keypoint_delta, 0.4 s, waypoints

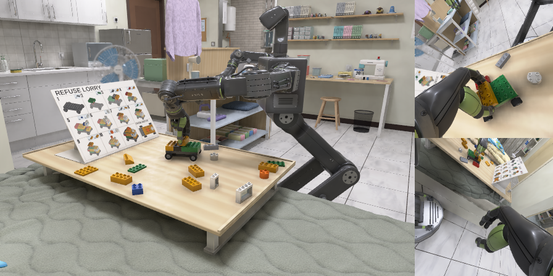R 122 248 1794, 0 100 0, -64 0 -77, 31, tips 15 24 125, 23 70 126, 6 70 125, -10 40 67, -22 39 60. L -95 343 1115, 0 100 -2, -20 -2 -98, 58, tips 15 -9 124, 24 -83 125, 6 -83 126, -10 -43 56, -22 -42 51. Base. Camera 529, 0 29 96, 100 0 0

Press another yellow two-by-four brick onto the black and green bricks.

R500500500504500504498500497t500499500i500499500m500500500r500500500l500500500 L499507500505500514499499484t502476497i499511499m499513498r500500500l501501501 B500500500
